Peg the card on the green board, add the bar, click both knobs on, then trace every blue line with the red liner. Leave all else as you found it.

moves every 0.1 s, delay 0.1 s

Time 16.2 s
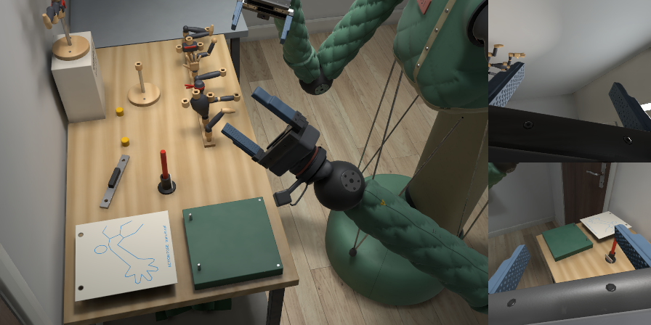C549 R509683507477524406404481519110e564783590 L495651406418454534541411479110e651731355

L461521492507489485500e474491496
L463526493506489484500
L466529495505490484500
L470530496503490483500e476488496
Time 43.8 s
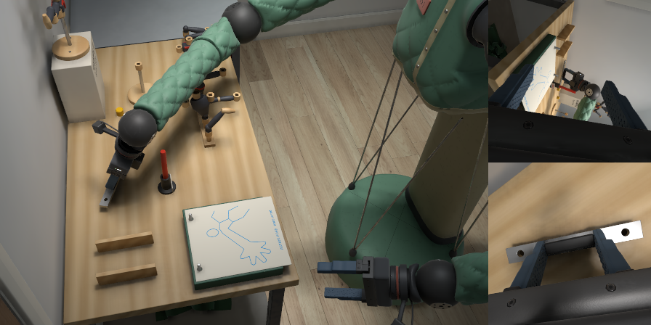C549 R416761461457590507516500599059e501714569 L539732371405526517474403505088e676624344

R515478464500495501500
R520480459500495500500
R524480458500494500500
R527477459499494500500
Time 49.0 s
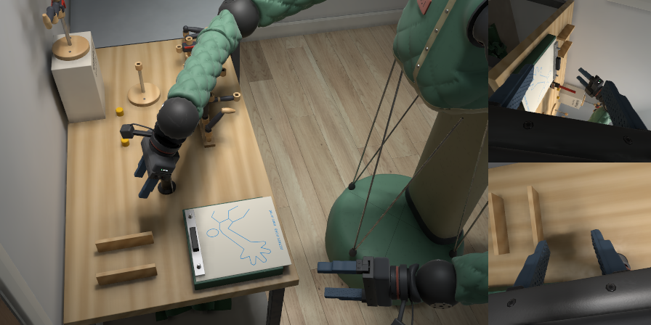C549 R437737440453587486471500596054e498706568 L539732371405526517474403505088e676624344

R471497546499498502500
R474501547499498502500
R478505549500497501500
R481507549500497501500
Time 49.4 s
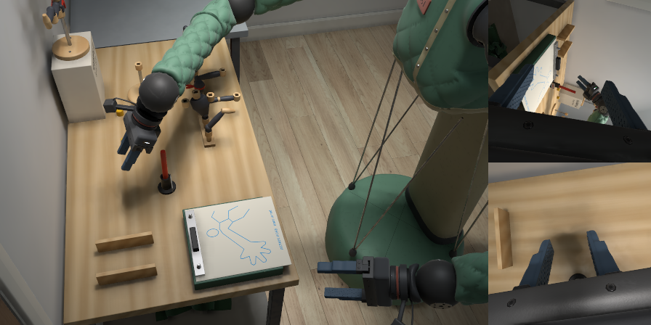C549 R425738459452586483467500594044e497707587 L539732371405526517474403505088e676624344

R484510550499497501500
R487514550499497501500
R489516550500497501500
R492516547500498501500
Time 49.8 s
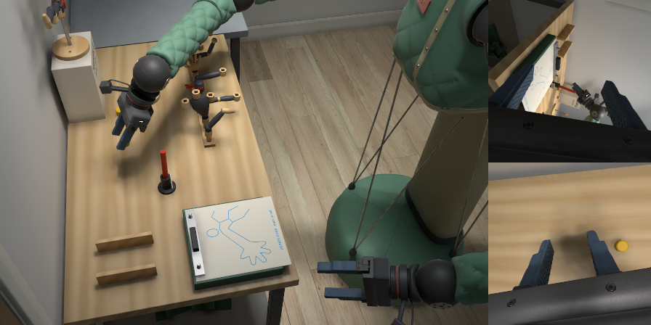C549 R419743478451585480463500593044e498709602 L539732371405526517474403505088e676624344

R494516544500498501500
R496513536499498501500
R498510527
R500507517500499501500
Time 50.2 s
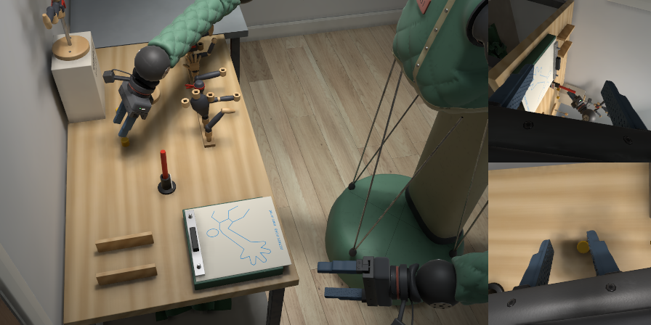C549 R417750495451584478460500592044e502712618 L539732371405526517474403505088e676624344

R500502508
hold
R501498501
hold
R501499501
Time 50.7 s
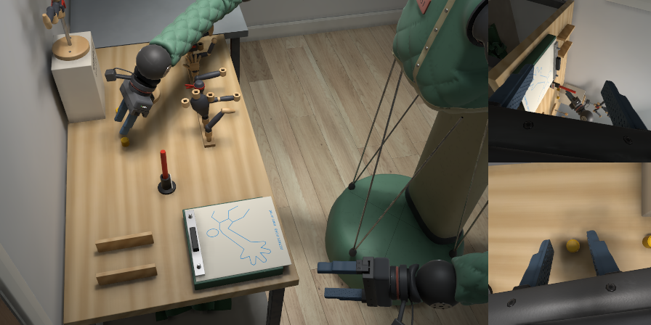C549 R417752498450584478460500592044e503713622 L539732371405526517474403504088e676624344

R501504501
R501511500500500500496
R500519500
R500524500
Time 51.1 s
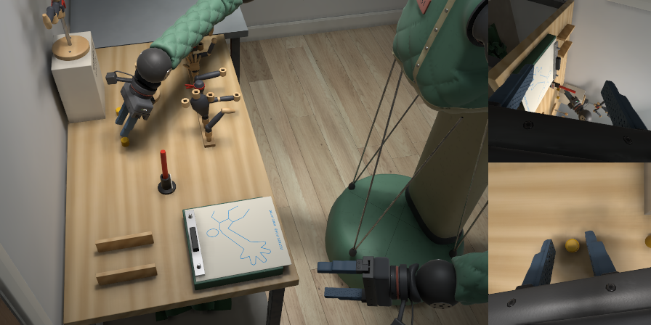C549 R417756498450584478460500592040e504715621 L539732371405526517474403505088e676624344

R501525500
R501520501
R501513501
R501507501
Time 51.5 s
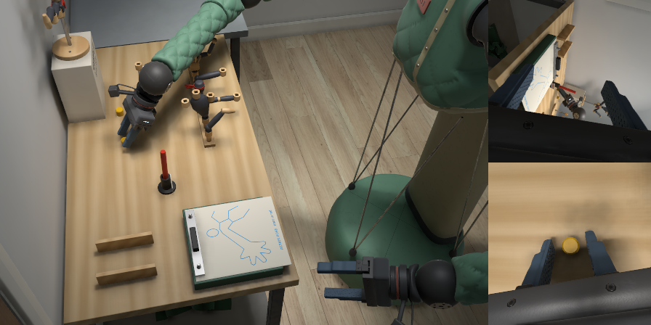C549 R417766497450584478460500592040e505719620 L539732371405526517474403505088e676624344

R501502501
hold
R500499501500500500460
hold
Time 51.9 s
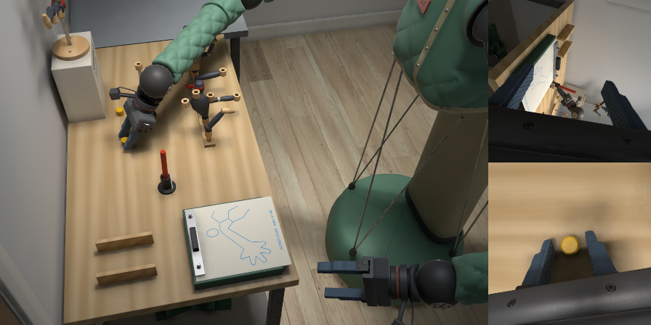C549 R417767497450584478460500592040e505719620 L539732371405526517474403505088e676624344

R501498501
hold
hold
hold
